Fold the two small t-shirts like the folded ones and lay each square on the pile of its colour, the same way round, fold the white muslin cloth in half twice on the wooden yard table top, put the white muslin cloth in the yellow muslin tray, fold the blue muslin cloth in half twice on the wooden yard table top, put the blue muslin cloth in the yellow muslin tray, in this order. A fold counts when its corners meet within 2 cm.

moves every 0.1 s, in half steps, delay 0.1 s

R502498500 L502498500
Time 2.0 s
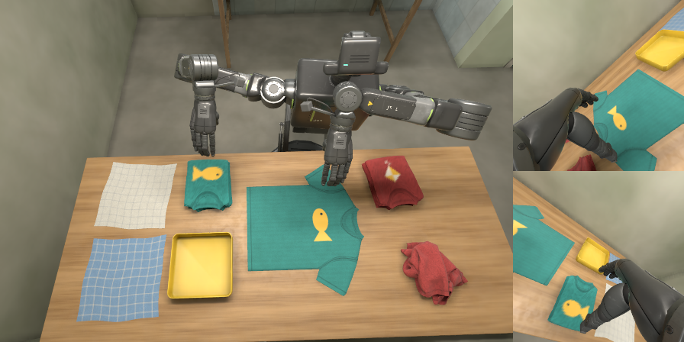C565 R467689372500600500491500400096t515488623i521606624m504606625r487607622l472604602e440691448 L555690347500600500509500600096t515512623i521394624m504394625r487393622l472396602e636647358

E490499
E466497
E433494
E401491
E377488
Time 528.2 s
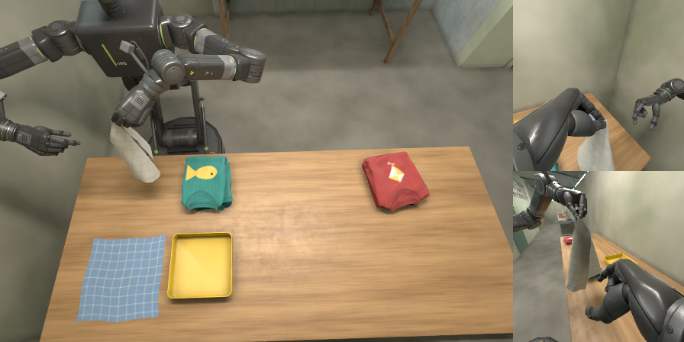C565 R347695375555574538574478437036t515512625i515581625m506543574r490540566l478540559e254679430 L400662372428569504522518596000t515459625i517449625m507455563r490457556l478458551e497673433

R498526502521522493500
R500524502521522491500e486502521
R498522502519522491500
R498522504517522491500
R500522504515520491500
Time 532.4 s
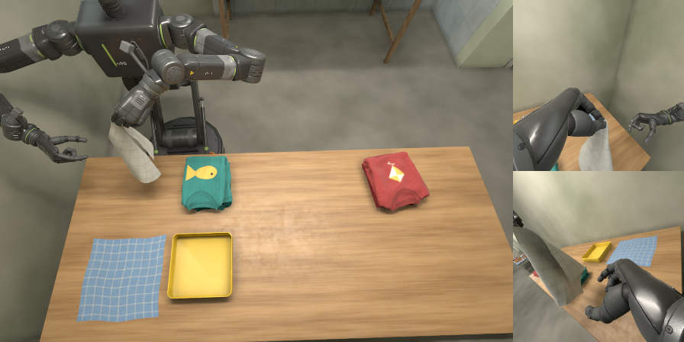C565 R347712375587542527529500404036t515512625i515581625m506543574r490540566l478540559e247685444 L400662372428569504522518596000t515459625i517449625m507455563r490457556l478458551e497673433

hold
hold
hold
hold
hold
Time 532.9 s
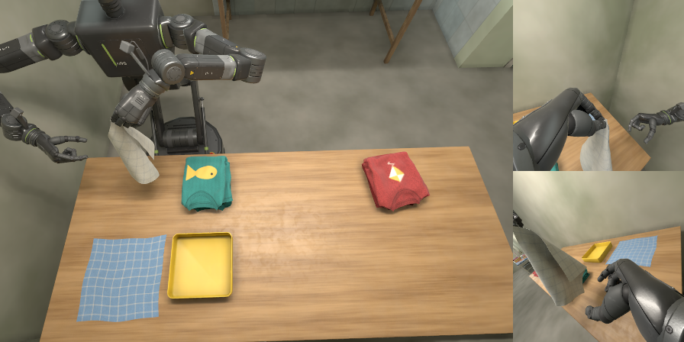C565 R347712375587542527529500404036t515512625i515581625m506543574r490540566l478540559e247685444 L400662372428569504522518596000t515459625i517449625m507455563r490457556l478458551e497673433

hold
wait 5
R504498500500502498500 L500498504500496500500
R506498498500504498500t500501500 L500498504500494500500
R510498499500506498500 L500498502500492500500
R512498499500508498500t500502500i500498500 L500498502500492500500
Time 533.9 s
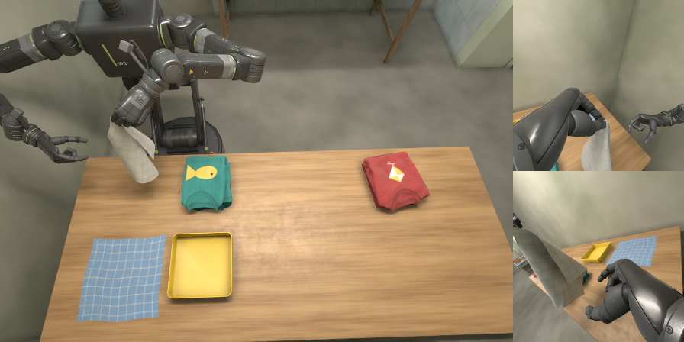C565 R348712374587541526528500404035t515512625i515581625m506543574r490540566l478540559e247685444 L400662372428569502520518596000t515459625i517449625m507455563r490457556l478458551e497672433

R512498497500510496500t500501500i500499500 L498498502500490500500
R514498495502510496500 L498498502500486500500
R518500495502512496500 L496498502500484500500
R521500493500514494500 L496498502500482500500
R523500494500518494500t500505500i501495500 L496498502500480500500
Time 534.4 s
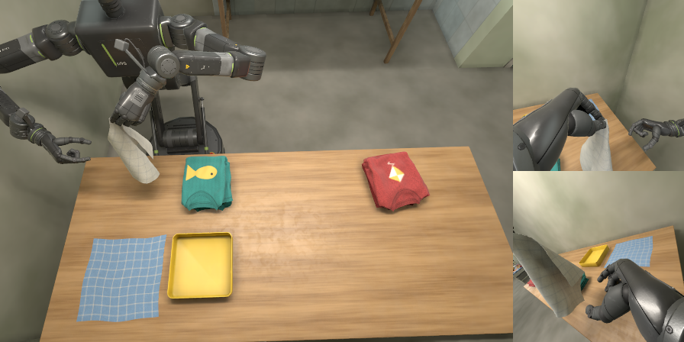C565 R351712373590539518520501402034t515513625i515580625m506543574r490540566l478540559e248684442 L400662371428569494509517598000t515459625i517449625m507455563r490457556l478458551e497671434

R527500494500518494500t500502500i500498500 L496498502500478500500
R529496492501520492500t500504500i500495500 L496498504498478500500e494478496
R529498490501520492500t500508499i500492499m500500497r500500497l501500498 L496498502498476500500
R525500490499520492500t500501500i500500501m500500501r500500501l501499500 L494498502500474500500
R527504490501520492500t499500500i500501500m500500501r500500501 L494498502500474500500
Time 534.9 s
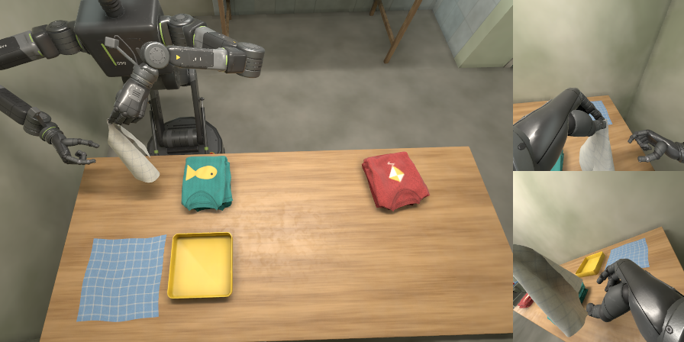C565 R358711369595532503503500400025t515518624i515574625m506543573r490540565l478540559e252672435 L398662371431569480490518598000t515459625i517449625m507455563r490457556l478458551e496666433

R525502490500520494500t500497500i500503500 L492498501500476500500
R527500492498520494500t500499500 L494498502500478500500
R525500494498518494500 L494498502500480498500
R523500494500516494500t500501500 L494498502500482498500
R519498493500514494500i500499500 L494498502500484500500
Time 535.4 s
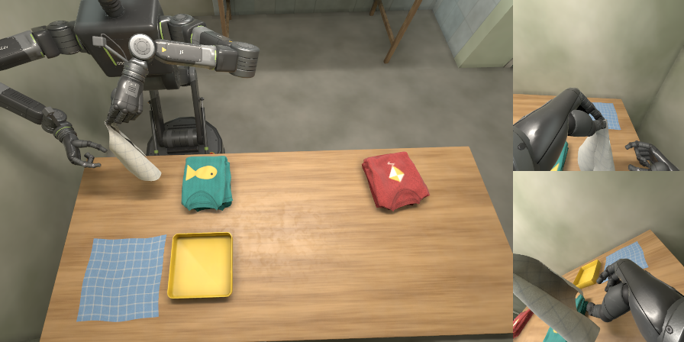C565 R365712366596526486486500401027t515518624i515576625m506543574r490540566l479539559e260665425 L397662370437570466469518593000t515459625i517449625m507455563r490457556l478458551e491662429

R516498497498512496500i500500501 L498498502500486500500
R514498499498510496500t500505500i500496500m500500499r500500499 L498498502500488500500
R514498499498508496500t500501500i500499500m500500501r500501500 L498498504500490500500
R512498499498506498500m500500501 L496498504500490500500
R508498499500506498500t500498500m500500501r500500501 L498498502500492500500
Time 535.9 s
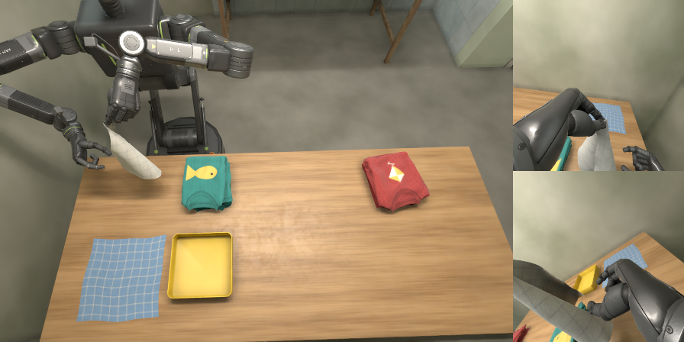C565 R369712364595521476475500403022t515521624i515573625m506543574r490540566l479539559e266665418 L396663369441570459458517589000t515459625i517449625m507455563r490457556l478458551e487660426

hold
R502498502
hold
hold
hold
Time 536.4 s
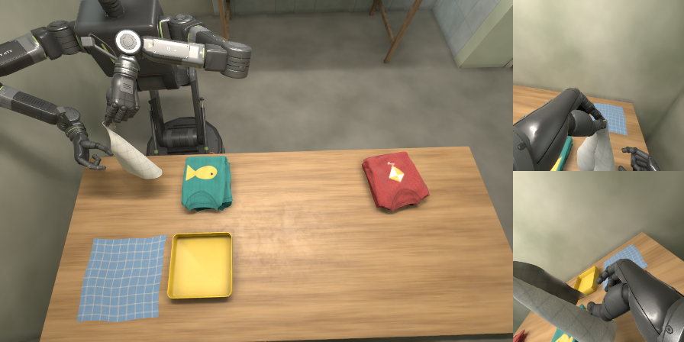C565 R370712363594521473473501404025t515519624i515575625m506543575r490540566l479539559e268665417 L395663369443570457455517588000t515459625i517449625m507455563r490457556l478458551e486659425

hold
R500498502 L502498504
hold
R498498502
hold
R500498502
